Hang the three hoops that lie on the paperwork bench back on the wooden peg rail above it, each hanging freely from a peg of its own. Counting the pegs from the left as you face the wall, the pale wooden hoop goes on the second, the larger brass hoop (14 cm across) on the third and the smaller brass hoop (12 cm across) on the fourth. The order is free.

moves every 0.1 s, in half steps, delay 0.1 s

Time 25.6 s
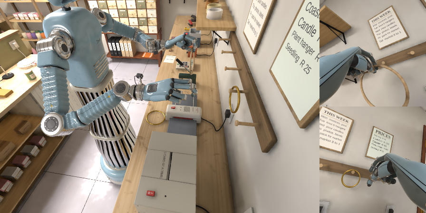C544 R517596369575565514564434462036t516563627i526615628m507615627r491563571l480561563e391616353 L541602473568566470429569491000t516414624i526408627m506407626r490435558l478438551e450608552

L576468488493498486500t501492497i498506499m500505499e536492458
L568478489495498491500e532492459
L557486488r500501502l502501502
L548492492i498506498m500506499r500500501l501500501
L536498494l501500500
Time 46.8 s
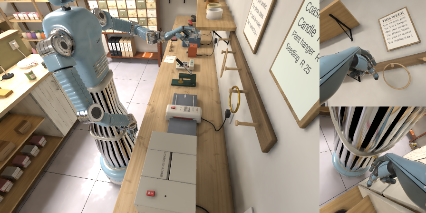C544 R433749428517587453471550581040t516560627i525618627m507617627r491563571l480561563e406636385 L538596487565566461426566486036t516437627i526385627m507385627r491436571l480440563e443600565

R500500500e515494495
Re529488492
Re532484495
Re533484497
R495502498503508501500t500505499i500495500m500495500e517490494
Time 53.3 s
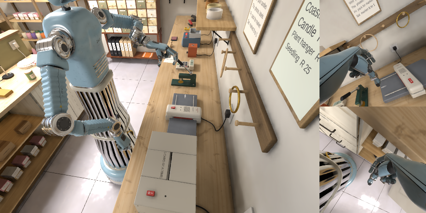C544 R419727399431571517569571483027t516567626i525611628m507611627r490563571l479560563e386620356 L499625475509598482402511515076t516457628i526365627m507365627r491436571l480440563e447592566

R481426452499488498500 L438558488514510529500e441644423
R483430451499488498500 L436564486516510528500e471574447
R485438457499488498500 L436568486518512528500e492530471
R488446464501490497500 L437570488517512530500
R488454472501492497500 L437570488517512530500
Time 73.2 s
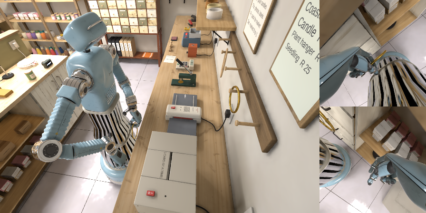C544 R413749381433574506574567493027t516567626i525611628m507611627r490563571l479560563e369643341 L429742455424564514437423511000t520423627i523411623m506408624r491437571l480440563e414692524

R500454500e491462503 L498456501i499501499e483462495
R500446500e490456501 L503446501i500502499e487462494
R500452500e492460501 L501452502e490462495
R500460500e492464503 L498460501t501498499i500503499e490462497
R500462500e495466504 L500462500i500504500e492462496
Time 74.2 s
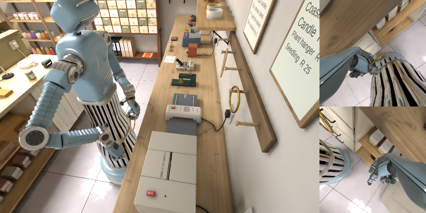C544 R413725381433574506574567493027t516567626i525611628m507611627r490563571l479560563e365623343 L429718455424564514437423511000t520422627i524411623m506408624r491437571l480440563e408670521

R498462501e495464504 L498462501i499502499e493460498
R500458500e494462502 L500458500t501498500e492460496
R500458500e496462501 L500458500t501497499i500501498e492460496
R501458502e496462501 L500458500e492460496
R501460502e495464504 L501460502i500501499e492460496
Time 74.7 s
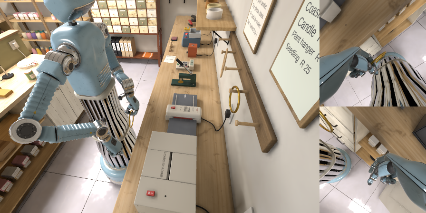C544 R412714381433574506574567493027t516567626i525611628m507611627r490563571l479560563e363612344 L429707455424564514437423511000t520423627i523410623m506408624r491437571l480440563e406659520

R500462500e495464504 L499462503t500499500i500502499e490460497
R500460500e495464504 L498460501e490460495
R500462500e495466504 L500462500i500504500e490460495
R498472501e496472508 L500472500t501498499e490462495
R500484500e496486506 L500484500e490476495
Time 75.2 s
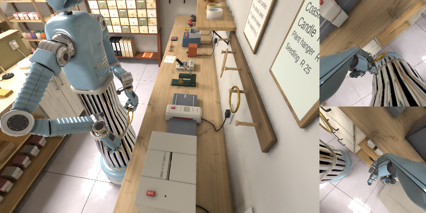C544 R413703381433574507574567493027t516567626i525611628m507611627r490563571l479560563e362602345 L429696455424564514437423511000t520422627i524410623m506408624r491437571l480440563e404648519

Re495498504 Le490492497
Lt500499500i499502499
Lt500501500i499502498
Lt500499500
L500498500i499501498
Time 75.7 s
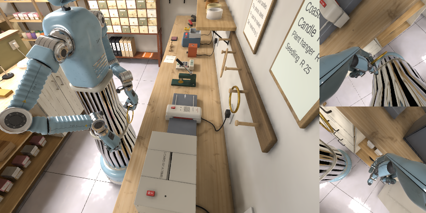C544 R413701381433574506574567493027t516567626i525611628m507611627r490563571l479560563e361601346 L429694455424564514437423511000t520423627i523411623m506408624r491437571l480440563e402645518

hold
L500498500t500497499i500501499
Li500501500
Li500502501
Lt501499500i500503501
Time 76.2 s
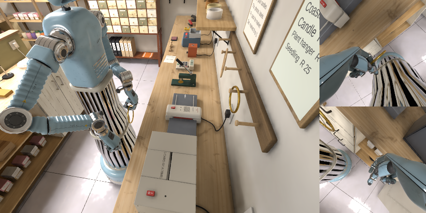C544 R413701381433574506574567493027t516567626i525611628m507611627r490563571l479560563e361600346 L429694455424564514437423511000t520422627i523410622m506408624r491437571l480440563e402645518

hold
hold
Lt500497499i500503499
Li500502498
Li500501498
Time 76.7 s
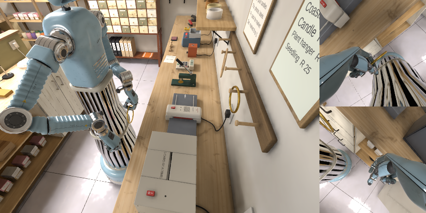C544 R413701381433574506574567493027t516567626i525611628m507611627r490563571l479560563e361600346 L429694455424564514437423511000t520423627i524411624m506408624r491437571l480440563e402645518

hold
Lt501497499i499501499
hold
Li499502500
Li499503500
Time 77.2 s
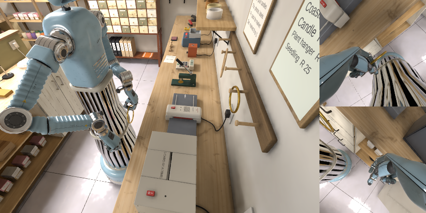C544 R413701381433574506574567493027t516567626i525611628m507611627r490563571l479560563e361600346 L429694455424564514437423511000t520421627i523409622m506408624r491437571l480440563e402645518

Li500503501
hold
hold
Li500503499
Li499503498
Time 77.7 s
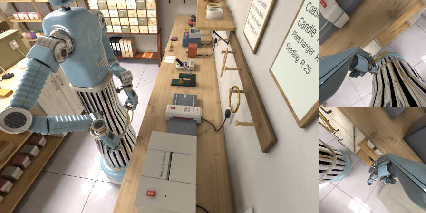C544 R413701381433574506574567493027t516567626i525611628m507611627r490563571l479560563e361600346 L429694455424564514437423511000t520422627i524410624m506408624r491437571l480440563e402645518

hold
Li499503498
hold
hold
hold
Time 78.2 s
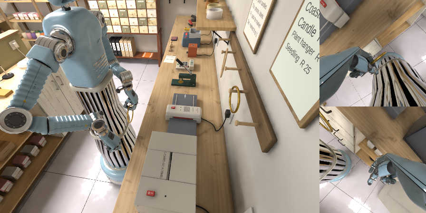C544 R413701381433574506574567493027t516567626i525611628m507611627r490563571l479560563e361600346 L429694455424564514437423511000t520422627i523410623m506408624r491437571l480440563e402645518

Li500503499
hold
Li500503500
Li499503500
hold
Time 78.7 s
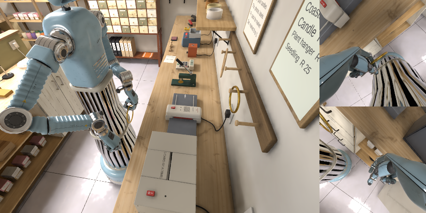C544 R413701381433574506574567493027t516567626i525611628m507611627r490563571l479560563e361600346 L429694455424564514437423511000t520422627i524410623m506408624r491437571l480440563e402645518

hold
hold
Li499503498
hold
hold
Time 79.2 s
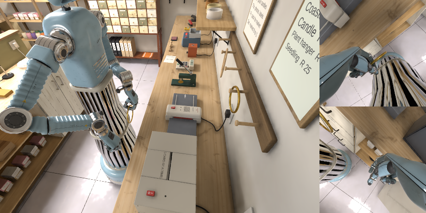C544 R413701381433574506574567493027t516567626i525611628m507611627r490563571l479560563e361600346 L429694455424564514437423511000t520422627i523410623m506408624r491437571l480440563e402645518

hold
hold
hold
Li500503499
L502496499
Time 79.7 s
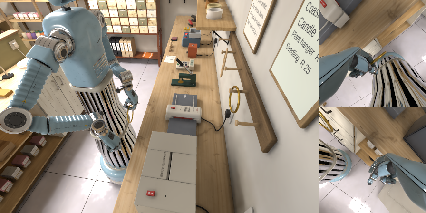C544 R413701381433574506574567493027t516567626i525611628m507611627r490563571l479560563e361600346 L429694455424564514437423511000t520422627i523410623m506408624r491437571l480440563e402645518

L506488500499500498500i500503500e512498504
L511478500499500496500e525496510
L517468500499500496500i500503500e530496508
L523458498498500494500e529498498
L527450497500500494500i500503499
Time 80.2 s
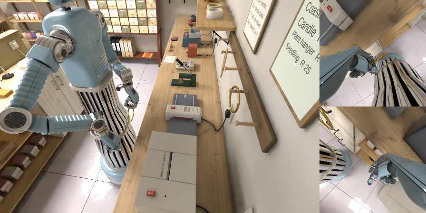C544 R413701381433574506574567493027t516567626i525611628m507611627r490563571l479560563e361600346 L431689455426566513435425512000t520422627i523410623m506408624r491437571l480440563e406644520

L531442498499500492500
L537440496498500488500i499502498e574484510
L542440494497500486500e616466529
L554440496500502481500e620456524
L561442492498502475500e603454511
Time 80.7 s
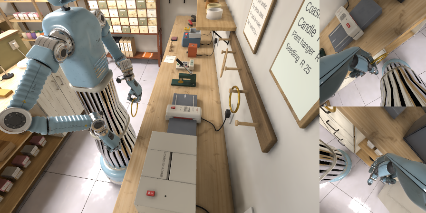C544 R412701381433574506574567493027t516567626i525611628m507611627r490563571l479560563e361600346 L441674453434574511427433513000t520422627i523410623m506408624r491437571l480440563e423640521

L563444487498500469500e583458501
L567446485498500465500i500503500e568462493
L569446485498502465500e556466491
L571446484496502465500e549468489
L570446482498502465500i500502500
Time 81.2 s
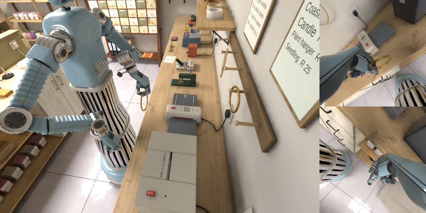C544 R413701381433574506574567493027t516567626i525611628m507611627r490563571l479560563e361600346 L460659450459591511411458515000t521422627i524410623m506408624r491437571l480440563e446629521

L567444479498502463500i500501499
L566442477498504463500i499500499
L566440477500504464500
L564440478500504464500i500501500
L564440476500504464500
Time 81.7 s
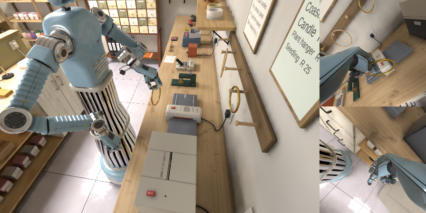C544 R413701381433574506574567493027t516567626i525611628m507611627r490563571l479560563e361600346 L481643444493599510402491518000t521421627i523409623m506408624r491437571l480440563e457620516

L565440475499504462500
L565442475499506462500
L565442473500506464500
L565442475500506464500
L567442474500506464500m499500501
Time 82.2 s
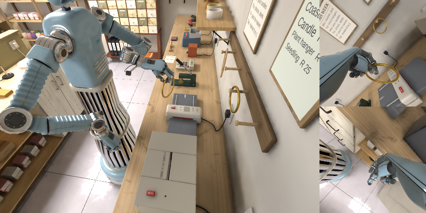C544 R413701381433574506574567493027t516567626i525611628m507611627r490563571l479560563e361600346 L501627436528596511406525522000t521421627i524409623m506408624r491437571l480440563e466610513

L569442474499506462500
L570442471499508462500
L570444471500508464500e520462497
L570446471500508464500e520462495
L570448471501510466500m501500499e517468494
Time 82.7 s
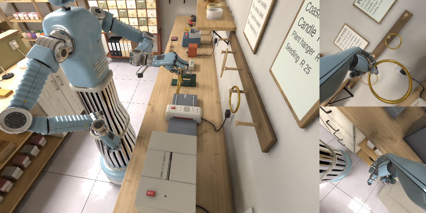C544 R413701381433574506574567493027t516567626i525611628m507611627r490563571l479560563e361600346 L522610428559580509421555528000t521421627i524409623m505408625r491437571l480440563e472601511

L573452472501510468500e514472493
L574456476501508472500e511474488
L569464480501506478500e509476484
L564474482499504485500e509480482
L559484486499504492500
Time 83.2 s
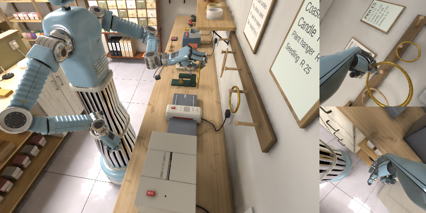C544 R413701381433574506574567493027t516567626i525611628m507611627r490563571l479560563e361600346 L543596420579560506442574534000t521421627i524409623m506408624r491437571l480440563e476592507

L554490490
L545494495
L535496496
L525498498
L515500499
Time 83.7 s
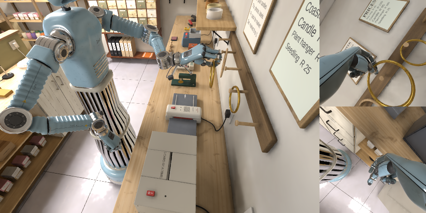C544 R413701381433574506574567493027t516567626i525611628m507611627r490563571l479560563e361600346 L557593417582557504445576535000t521421627i524409623m506408624r491437571l480440563e477589502

L506500500
hold
hold
hold
hold
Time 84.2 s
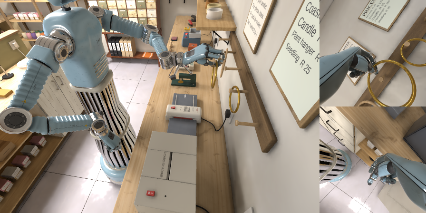C544 R413701381433574506574567493027t516567626i525611628m507611627r490563571l479560563e361601346 L559593417582558504445576535000t521421627i524409623m506408624r491437571l480440563e477589501

hold
hold
hold
hold
hold
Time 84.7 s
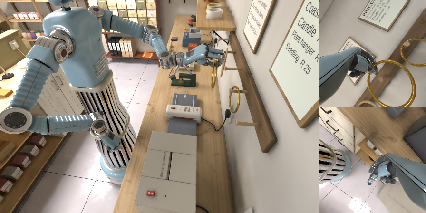C544 R413701381433574506574567493027t516567626i525611628m507611627r490563571l479560563e361601346 L559593417582558504445576535000t521421627i524409623m506408624r491437571l480440563e477589501

L513500500
L528500496
L540498494502500499500e502486476
L548498492e501482468
L554500490501500497500e498484458
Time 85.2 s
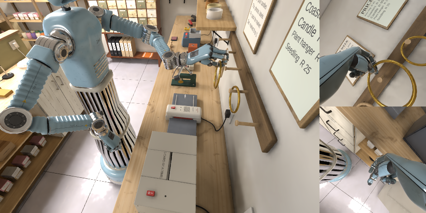C544 R413701381433574506574567493027t516567626i525611628m507611627r490563571l479560563e361600346 L565593416582557505445576535000t521421627i524409623m506408624r491437571l480440563e477588498

L550504487506500498500
L535512479516500497500
L519520470524500496500
L507528472528500495500
L501534478530500494500
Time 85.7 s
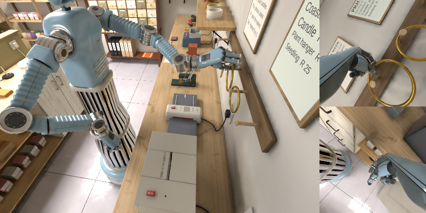C544 R413701381433574506574567493027t516567626i525611628m507611627r490563571l479560563e361600346 L576596411583554511447573543000t521421627i524409623m506408624r491437571l480440563e475584485

L498538488530500496500
L498536494528502496500
L500530500520500497500
L499522503514500497500
L499510503
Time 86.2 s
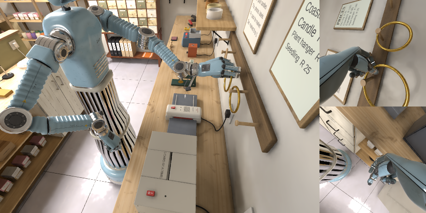C544 R413701381433574506574567493027t516567626i525611628m507611627r490563571l479560563e361600346 L577605409586546524450562561000t521421627i524409623m506408624r491437571l480440563e472586478

L501502502502500499500
L501500502
hold
hold
hold
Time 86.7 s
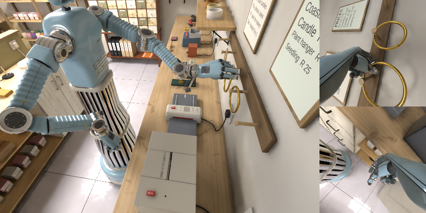C544 R413701381433574506574567493027t516567626i525611628m507611627r490563571l479560563e361600346 L577606409586544526451560563000t521421627i524409623m506408624r491437571l480440563e472587478

hold
hold
hold
hold
hold
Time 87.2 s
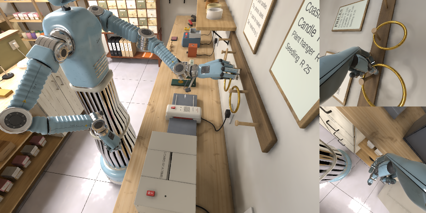C544 R413701381433574506574567493027t516567626i525611628m507611627r490563571l479560563e361600346 L577606409586544525451560563000t521421627i524409623m506408624r491437571l480440563e472587478

hold
hold
hold
hold
hold
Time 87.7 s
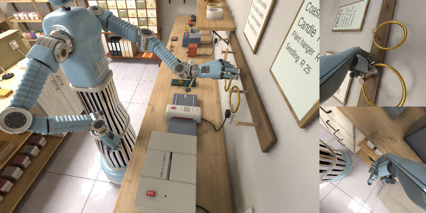C544 R413701381433574506574567493027t516567626i525611628m507611627r490563571l479560563e361600346 L577606409586544525451560563000t521421627i524409623m506408624r491437571l480440563e472587478

hold
hold
hold
hold
Lt495508501i503483504m500483503
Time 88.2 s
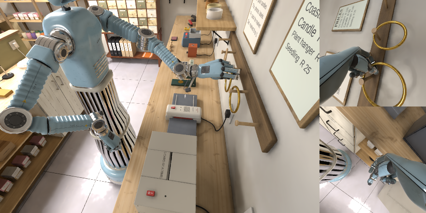C544 R413701381433574506574567493027t516567626i525611628m507611627r490563571l479560563e361600346 L577606409586544525451560563000t521421627i524409623m506408624r491437571l480440563e472587478

Lt495516500i501477504m500477503
Lt497512501i501479503m500481502
Lt499509500
Li500497500
hold
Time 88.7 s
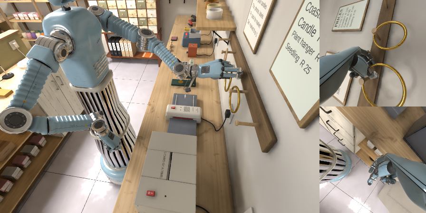C544 R413701381433574506574567493027t516567626i525611628m507611627r490563571l479560563e361600346 L577606409586544525451560563033t516435628i526385627m507385627r491437571l480440563e472587478

Lt500500499
Lt501499498
hold
hold
hold
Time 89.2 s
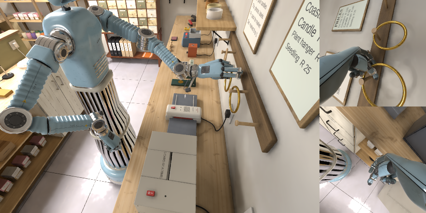C544 R413701381433574506574567493027t516567626i525611628m507611627r490563571l479560563e361600346 L577606409586544525451560563037t516438627i526385627m507385627r491437571l480440563e472587478

hold
L498498501
L497496499
L494492496
L488484489
L478478486
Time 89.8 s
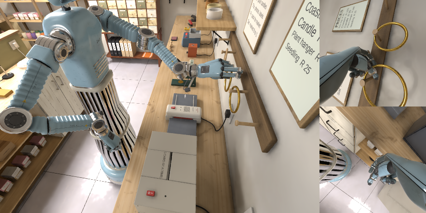C544 R413701381433574506574567493027t516567626i525611628m507611627r490563571l479560563e361600346 L576605408586544525451560563036t517438627i526385627m507385627r491437571l480440563e472586478

L464474483
L451482494495500504500e514494535
L441502519487498506500e514508559
L435522539480498509500e509530569
L434536555474498511500e501542576
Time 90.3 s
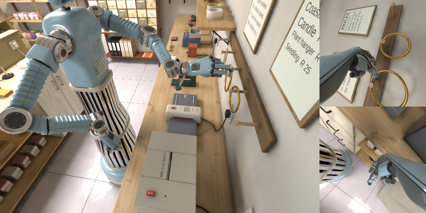C544 R412701381433574507574567493027t516567626i525611628m507611627r490563571l479560563e361600346 L563602408584549523448562559036t517438627i526385627m507385627r491437571l480440563e475586487

L434542561472496512500e493546572
L436544560473496514500e486548569
L436544560473496514500e481548566
L436546560472496512500e477548561
L436546560472496512500e472548559
